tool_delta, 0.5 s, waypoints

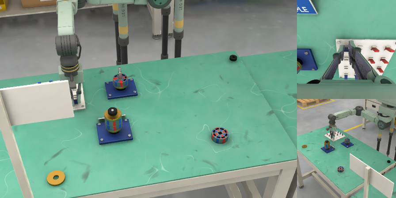R -282 1046 1175, 0 100 0, -98 0 -21, 12. Base. Camera 1088, 0 67 75, 100 0 0

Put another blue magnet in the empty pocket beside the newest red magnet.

R496483447500500491495 B500500500
